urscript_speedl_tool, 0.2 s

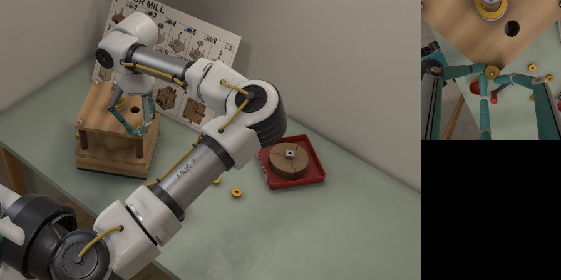R -106 1091 1025, 0 100 0, 99 0 10, 22, tips 0 -18 199, -7 17 193, -13 -9 194. Camera 1272, 5 74 67, 100 -7 0

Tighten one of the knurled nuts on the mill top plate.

speedl(in_tool([0.001, 0.001, 0.001, 0.00, 0.00, 0.00]), a=5)
rq_move(194)
set_thumb([0.000, -0.013, 0.003])
set_index([0.054, 0.013, 0.009])
set_middle([-0.027, 0.034, 0.010])
